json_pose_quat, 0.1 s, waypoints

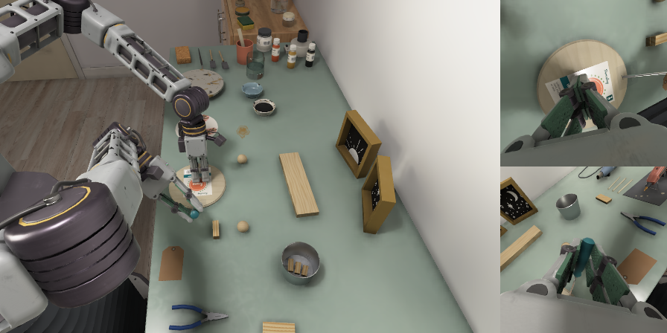R 445 131 111, 66 -45 -61, -75 -47 -46, 20. L 462 304 25, 0 -30 -95, 0 -95 30, 0. Camera 524 -299 745, 9 65 -75, 99 -13 2
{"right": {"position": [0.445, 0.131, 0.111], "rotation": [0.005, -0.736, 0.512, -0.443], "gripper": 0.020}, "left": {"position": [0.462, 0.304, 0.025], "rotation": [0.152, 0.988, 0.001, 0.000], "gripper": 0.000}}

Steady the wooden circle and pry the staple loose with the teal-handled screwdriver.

{"right": {"position": [0.437, 0.128, 0.097], "rotation": [0.026, -0.720, 0.556, -0.415], "gripper": 0.000}, "left": {"position": [0.461, 0.303, 0.012], "rotation": [0.154, 0.988, -0.004, 0.002]}}
